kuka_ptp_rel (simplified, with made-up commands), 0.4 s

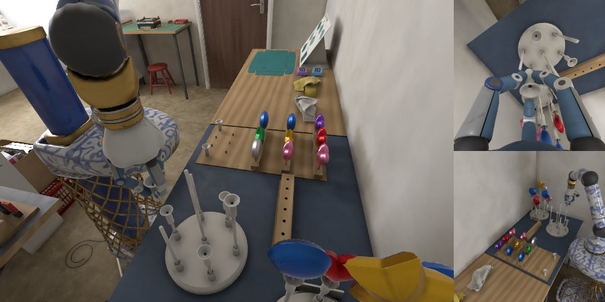R joints 3 24 -53 97 21 70 -92, 381 -303 290, 0 1 -100, 86 51 1, 10, tips 0 -12 147, 12 6 148, -12 7 148. Torso joints 573. Base. Camera 601 -533 600, -23 73 -64, 97 24 -7

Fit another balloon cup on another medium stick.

PTP_REL {A1 4.24, A2 3.71, A3 1.18, A4 -3.12, A5 2.85, A6 0.39, A7 -3.05}
GRIP(0.0)
